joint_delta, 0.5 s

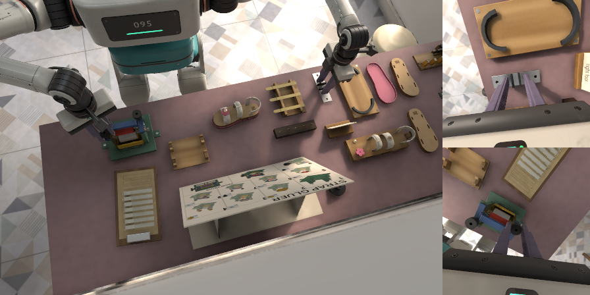R joints 126 41 -109 115 -64 84 42, 386 -158 136, 1 0 -100, 44 -90 0, 25. L joints 93 110 -92 106 -91 91 -89, 261 580 18, 0 0 -100, 100 8 0, 38. Torso joints 232. Base. Camera 776 85 999, -32 9 -94, 16 99 4

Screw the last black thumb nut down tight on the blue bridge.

R556483435503535463939492 L500501501501500501500500 B500500500
